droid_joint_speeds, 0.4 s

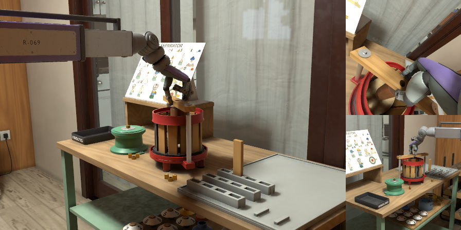R joints -15 88 168 -23 -58 41, 786 152 231, 0 0 -100, 95 -32 0, 30, tips 15 23 122, 24 68 123, 5 68 123, -8 28 67, -17 30 58. Torso joints 696. Base. Camera -13 -948 456, 56 80 -20, 82 -58 -2

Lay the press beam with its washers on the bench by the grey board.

[0.00, 0.01, 0.001, 0.00, -0.01, 0.00, 0.83, 0.000, 0.000, 0.000, 0.000, 0.000, 0.000, 0.000, 0.000, 0.000, 0.000, 0.003, -0.005, -0.001, 0.002, -0.005, 0.000, 0.000, 0.000, 0.000]
